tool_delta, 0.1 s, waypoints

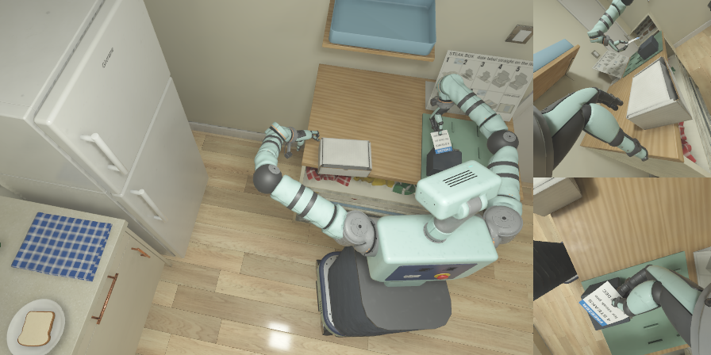R 698 1194 783, 19 49 -85, -11 87 48, 0, tips 13 35 103, 18 42 104, 4 41 105. L 159 1225 753, 24 97 10, -88 26 -40, 80, tips 13 7 104, 18 -85 105, 3 -86 105. Base. Camera 2250, -1 90 44, 100 1 0

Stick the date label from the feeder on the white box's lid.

R551501499498471482501t504530482i497479488m501485490 L500500500500500501499t500499500i500500500m500500500 B500500500
